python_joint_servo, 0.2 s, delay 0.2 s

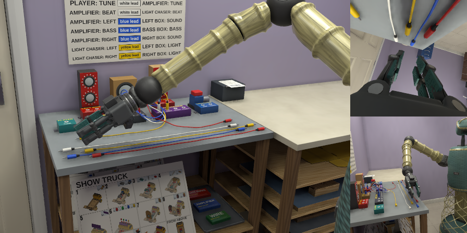R joints 125 23 37 95 60 -13 58, 904 36 77, 46 75 -48, -85 52 0, 34. Torso joints 525. Base. Camera 131 739 503, 51 -79 -34, -83 -55 3
arm.servo_j([2.174, 0.395, 0.639, 1.650, 1.047, -0.229, 1.019])
arm.gripper.move(0.034)
torso.move(0.525)
base.move(0.000, 0.000, 0.000)

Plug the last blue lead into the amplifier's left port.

arm.servo_j([2.142, 0.407, 0.669, 1.649, 1.052, -0.207, 0.991])
